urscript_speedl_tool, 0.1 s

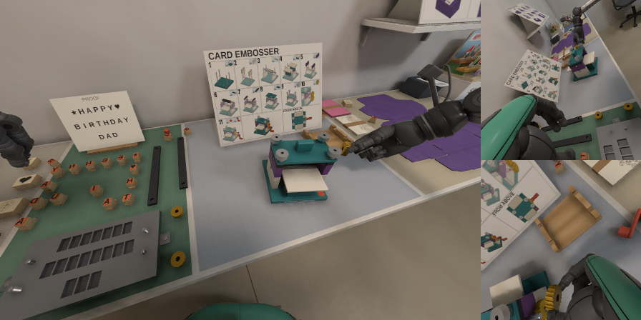R 288 292 316, -89 42 -16, 23 73 64, 17, tips 15 23 124, 15 66 125, 7 45 63, -10 43 56, -22 42 51. L -303 144 130, 12 99 8, -80 15 -58, 33, tips 16 -23 124, 23 -71 126, 6 -70 125, -10 -40 66, -21 -39 60. Base. Head 0 32. Camera 387, 0 72 69, 100 0 0

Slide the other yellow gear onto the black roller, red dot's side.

speedl(in_tool([-0.009, -0.018, 0.020, 0.07, -0.30, -0.68]), a=5) # right
rq_move(250) # right
set_thumb([0.000, 0.000, 0.000]) # right
set_index([0.000, 0.000, 0.000]) # right
set_middle([0.000, 0.000, 0.000]) # right
set_ring([0.000, 0.000, 0.000]) # right
set_little([0.000, 0.000, 0.000]) # right
speedl(in_tool([0.000, 0.000, 0.000, 0.00, 0.00, 0.00]), a=5) # left
rq_move(168) # left
set_thumb([0.000, 0.000, 0.000]) # left
set_index([0.000, 0.000, 0.000]) # left
set_middle([0.000, 0.000, 0.000]) # left
set_ring([0.000, 0.000, 0.000]) # left
set_little([0.000, 0.000, 0.000]) # left
set_base([0.000, 0.000, 0.00])
set_head([0.00, 0.00])
